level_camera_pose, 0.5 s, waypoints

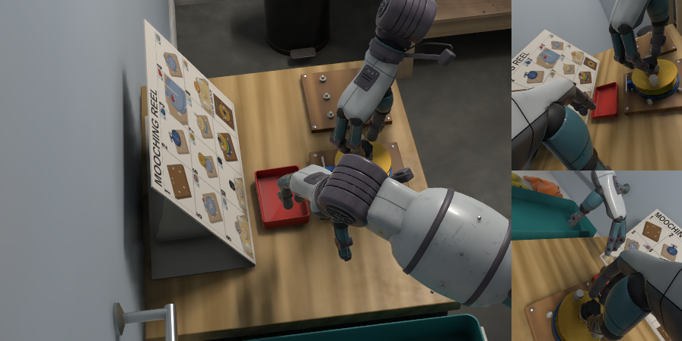R 124 1188 1066, 0 100 0, -76 0 -65, 27, tips 19 34 153, 35 81 155, 9 81 155. L 33 1189 881, 0 100 0, 55 0 -83, 119, tips 21 14 152, 30 -129 154, 5 -130 154. Camera 1311, -5 76 65, 100 6 0
R531797517500600500424500435027t500500500i500500500m500500500 L508797470500600500555500417119t500500500i500500500m500500500

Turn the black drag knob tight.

R530785526500600499422500437063t502482500i499520500m500520500 Lt501500500
